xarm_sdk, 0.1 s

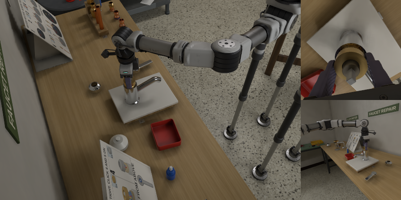R 822 -137 162, 0 1 -100, -44 -90 0, 50. Base. Camera 1055 677 1068, -23 -59 -78, -91 41 -4
arm.set_servo_cartesian([821.5, -137.0, 162.3, -179.8, 0.3, -26.1])
arm.set_gripper_position(383)
base.move(0.0, 0.0, 0.0)

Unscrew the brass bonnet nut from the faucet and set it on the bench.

arm.set_servo_cartesian([821.6, -137.0, 163.3, -179.8, 0.3, -0.6])
arm.set_gripper_position(306)
